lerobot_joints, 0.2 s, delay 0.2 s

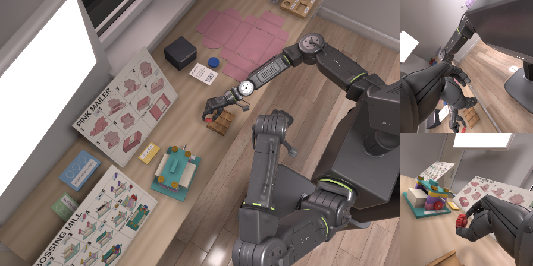R joints 79 32 -107 91 146 4 -43, 565 37 92, 10 59 -81, 68 55 48, 16, tips 15 20 104, 13 58 105, 6 38 53, -9 36 47, -18 35 43. L joints 141 53 -106 127 147 -61 -32, 301 79 373, 0 0 -100, 14 99 0, 34, tips 13 -16 104, 20 -62 105, 5 -63 105, -8 -34 55, -18 -33 50. Torso joints 679. Base. Camera 339 505 1178, 19 -34 -92, -84 -53 2
{"right_j1.pos": 79.3, "right_j2.pos": 32.2, "right_j3.pos": -107.0, "right_j4.pos": 91.0, "right_j5.pos": 145.8, "right_j6.pos": 3.9, "right_j7.pos": -43.0, "right_grip.pos": 19, "right_thumb_x.pos": 14.5, "right_thumb_y.pos": 19.9, "right_thumb_z.pos": 104.1, "right_index_x.pos": 12.7, "right_index_y.pos": 58.3, "right_index_z.pos": 104.9, "right_middle_x.pos": 5.6, "right_middle_y.pos": 37.7, "right_middle_z.pos": 52.6, "right_ring_x.pos": -8.5, "right_ring_y.pos": 35.8, "right_ring_z.pos": 46.8, "right_little_x.pos": -18.4, "right_little_y.pos": 35.5, "right_little_z.pos": 42.9, "left_j1.pos": 141.0, "left_j2.pos": 53.1, "left_j3.pos": -105.8, "left_j4.pos": 126.9, "left_j5.pos": 147.5, "left_j6.pos": -60.9, "left_j7.pos": -31.9, "left_grip.pos": 42, "left_thumb_x.pos": 12.7, "left_thumb_y.pos": -15.8, "left_thumb_z.pos": 104.3, "left_index_x.pos": 19.7, "left_index_y.pos": -62.2, "left_index_z.pos": 104.8, "left_middle_x.pos": 4.9, "left_middle_y.pos": -62.7, "left_middle_z.pos": 105.0, "left_ring_x.pos": -8.5, "left_ring_y.pos": -34.1, "left_ring_z.pos": 55.1, "left_little_x.pos": -18.1, "left_little_y.pos": -32.9, "left_little_z.pos": 49.9, "t1.pos": 678.9, "forward.pos": 0.0, "left.pos": 0.0, "turn_left.pos": 0.0}

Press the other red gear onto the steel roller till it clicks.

{"right_j1.pos": 82.8, "right_j2.pos": 14.3, "right_j3.pos": -115.2, "right_j4.pos": 80.2, "right_j5.pos": 154.0, "right_j6.pos": 17.1, "right_j7.pos": -16.4, "right_grip.pos": 0, "right_thumb_x.pos": 16.5, "right_thumb_y.pos": 57.9, "right_thumb_z.pos": 85.1, "right_index_x.pos": 19.3, "right_index_y.pos": 20.0, "right_index_z.pos": 84.2, "right_middle_x.pos": 5.6, "right_middle_y.pos": 37.7, "right_middle_z.pos": 52.5, "right_ring_x.pos": -8.6, "right_ring_y.pos": 35.9, "right_ring_z.pos": 46.5, "right_little_x.pos": -18.1, "right_little_y.pos": 35.5, "right_little_z.pos": 43.0, "left_j1.pos": 140.9, "left_j2.pos": 53.2, "left_j3.pos": -105.9, "left_j4.pos": 127.1, "left_j5.pos": 147.3, "left_j6.pos": -60.7, "left_j7.pos": -31.9, "left_grip.pos": 42, "left_thumb_x.pos": 12.8, "left_thumb_y.pos": -15.9, "left_thumb_z.pos": 104.3, "left_index_x.pos": 19.6, "left_index_y.pos": -62.2, "left_index_z.pos": 104.8, "left_middle_x.pos": 4.9, "left_middle_y.pos": -62.6, "left_middle_z.pos": 105.0, "left_ring_x.pos": -8.6, "left_ring_y.pos": -34.3, "left_ring_z.pos": 54.3, "left_little_x.pos": -18.1, "left_little_y.pos": -32.9, "left_little_z.pos": 49.4, "t1.pos": 680.3, "forward.pos": 0.1, "left.pos": 0.1, "turn_left.pos": 0.0}
